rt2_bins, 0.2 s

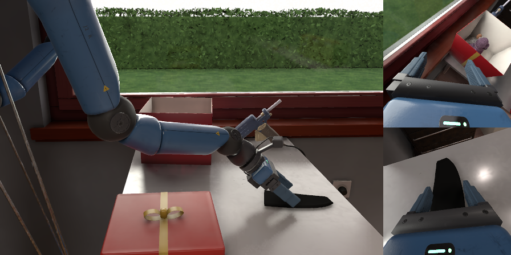R 593 -420 28, 53 -55 -65, -73 -69 0, 75. L 478 288 252, 76 -12 -64, -16 -99 0, 94. Camera -163 -833 466, 66 69 -30, 73 -69 0

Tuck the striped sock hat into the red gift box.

0 129 128 125 128 128 128 52 128 128 128 128 128 128 0
